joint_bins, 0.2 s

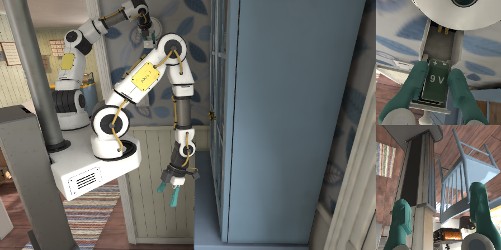R joints 25 39 -8 142 -2 23 -21, 172 -278 162, -40 14 -91, -17 -98 -7, 72. L joints 49 33 101 71 96 -97 67, 522 200 710, 57 50 -65, 66 -75 1, 24. Torso joints 898. Camera -203 -749 653, 68 65 -35, 68 -73 -3

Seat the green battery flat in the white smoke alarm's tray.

128 128 128 128 128 128 128 255 131 128 130 132 128 129 130 43 128
